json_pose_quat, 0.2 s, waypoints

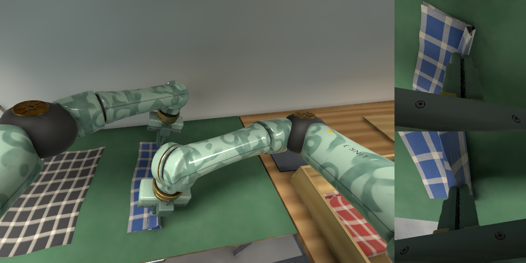R 338 67 45, 0 35 -94, -2 -94 -35, 2. L 578 57 46, 1 35 -94, -1 -94 -35, 2. Base. Head -10 46. Camera 180 -14 492, 68 -12 -72, -17 -98 0
{"right": {"position": [0.338, 0.067, 0.045], "rotation": [0.176, -0.984, 0.008, 0.003], "gripper": 0.002}, "left": {"position": [0.578, 0.057, 0.046], "rotation": [0.177, -0.984, 0.003, -0.003], "gripper": 0.002}, "base": [0.000, 0.000, 0.000], "head": [-0.176, 0.802]}

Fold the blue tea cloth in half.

{"right": {"position": [0.338, 0.058, 0.036], "rotation": [0.194, -0.981, 0.008, 0.005], "gripper": 0.000}, "left": {"position": [0.578, 0.049, 0.037], "rotation": [0.195, -0.981, 0.004, -0.003], "gripper": 0.005}}
